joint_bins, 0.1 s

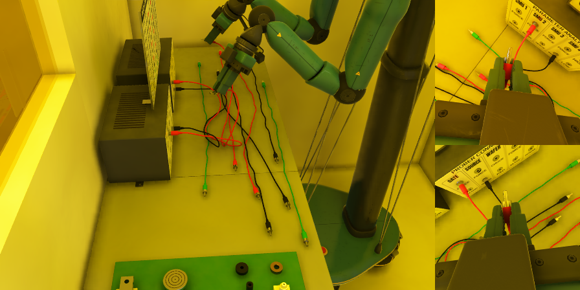R joints -14 3 126 -23 -98 28, 518 -193 248, 55 -26 -80, -40 -92 2, 12. L joints -19 3 128 -28 -101 33, 505 177 260, 55 30 -78, 46 -89 -1, 12. Torso joints 802. Base. Camera 561 1235 895, -3 -78 -62, -100 6 -2

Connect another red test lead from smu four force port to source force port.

133 131 118 138 136 118 17 127 132 116 137 136 124 17 128 128 128 128
